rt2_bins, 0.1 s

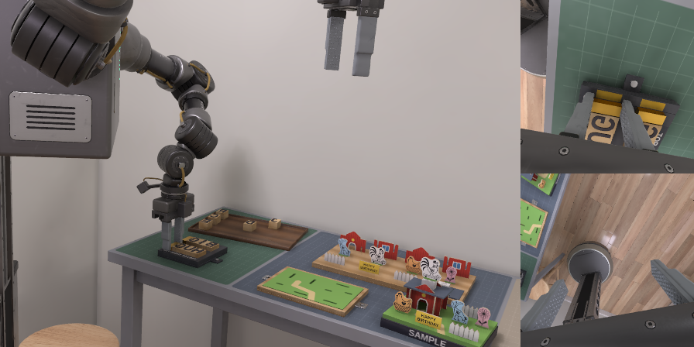R 449 -316 519, 0 0 -100, 0 -100 0, 110. L 265 307 29, 1 0 -100, 65 76 1, 36. Base. Camera 174 -1099 548, 20 95 -23, 98 -19 7

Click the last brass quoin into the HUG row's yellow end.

0 128 128 128 128 128 128 0 128 128 128 128 129 128 145 128 128 128
